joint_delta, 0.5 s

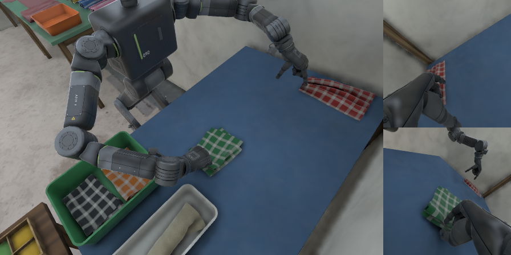R joints 60 50 -66 81 115 -66 -75, 481 -202 20, 0 17 -98, 0 98 17, 7, tips 15 31 124, 15 61 126, 6 43 74, -10 40 66, -21 39 60. L joints 66 54 -60 97 48 -74 50, 569 313 107, 0 0 -100, -99 -17 0, 69, tips 15 11 123, 15 -104 124, 7 -43 74, -10 -40 66, -22 -39 60. Torso joints 270. Base. Camera 778 -454 740, -48 39 -79, 74 66 -12

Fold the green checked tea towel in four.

R500500500500500500500494t500508500i502488499m500500500r500500500l500500500 L500500500500500500500499t500500500i500500500m500500500r500500500l501500500 B500500500
